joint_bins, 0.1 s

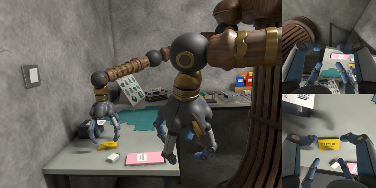R joints 26 75 -92 62 77 -81 -88, 843 -184 863, 0 0 -100, -57 82 0, 108, tips 0 -64 178, 64 -1 179, 0 64 179, -64 0 179. L joints 58 78 -92 102 96 -81 -103, 653 237 970, -9 -34 -94, 81 52 -27, 78, tips 0 49 179, 49 0 179, 0 -49 179, -49 0 179. Torso joints 355. Base. Camera 875 656 1236, -26 -94 -21, -96 28 -8

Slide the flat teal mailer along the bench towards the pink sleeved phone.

132 130 130 135 127 126 129 138 128 130 128 126 129 128 128 126 128 130 128 128 121 127 128 128 117 134 139 104 128 128 128 128 128 128 128 128 128 128 128 128 128 128 128 128
